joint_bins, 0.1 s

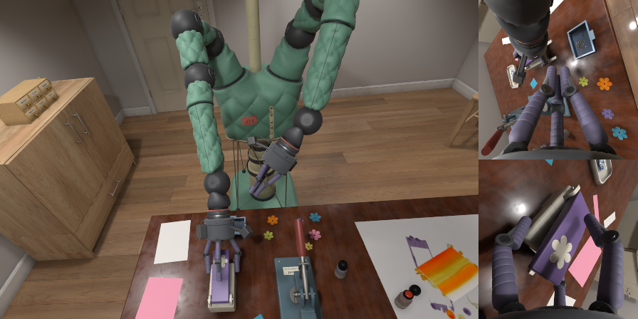R joints 4 53 67 8 84 -10 -12, 802 -150 52, 76 0 -65, 65 1 76, 79. L joints -5 43 17 90 70 20 24, 625 -43 176, 33 -63 -71, -93 -9 -35, 7. Torso joints 260. Camera 1111 -36 732, -75 -6 -66, 1 100 -10

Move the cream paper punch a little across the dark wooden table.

129 110 143 132 125 129 131 155 128 128 128 128 128 128 128 21 128
